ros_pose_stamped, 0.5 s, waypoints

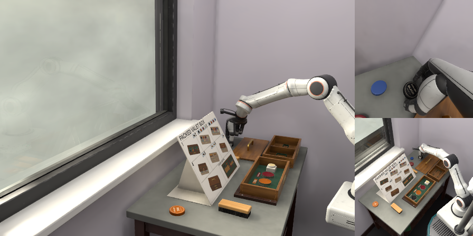R 820 -173 21, 10 7 -99, 62 -79 1, 44, tips 21 21 176, 21 112 178, 9 62 106, -14 57 94, -30 55 85. Base. Camera -90 1534 703, 58 -77 -27, -80 -60 1
pose: {position: {x: 0.8205, y: -0.1732, z: 0.0210}, orientation: {x: -0.944, y: -0.325, z: -0.062, w: 0.018}}
gripper: {position: 0.0443}
thumb: {thumb_x: 0.0213, thumb_y: 0.0212, thumb_z: 0.1765}
index: {index_x: 0.0214, index_y: 0.1117, index_z: 0.1781}
middle: {middle_x: 0.0089, middle_y: 0.0618, middle_z: 0.1056}
ring: {ring_x: -0.0137, ring_y: 0.0571, ring_z: 0.0942}
little: {little_x: -0.0305, little_y: 0.0552, little_z: 0.0848}
base: {forward: 0.0000, left: 0.0000, turn_left: 0.000}

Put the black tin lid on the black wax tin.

pose: {position: {x: 0.8206, y: -0.1734, z: 0.0192}, orientation: {x: -0.944, y: -0.325, z: -0.062, w: 0.018}}
gripper: {position: 0.0235}
thumb: {thumb_x: 0.0212, thumb_y: 0.0281, thumb_z: 0.1764}
index: {index_x: 0.0214, index_y: 0.1055, index_z: 0.1781}
middle: {middle_x: 0.0089, middle_y: 0.0617, middle_z: 0.1056}
ring: {ring_x: -0.0137, ring_y: 0.0571, ring_z: 0.0943}
little: {little_x: -0.0303, little_y: 0.0558, little_z: 0.0852}
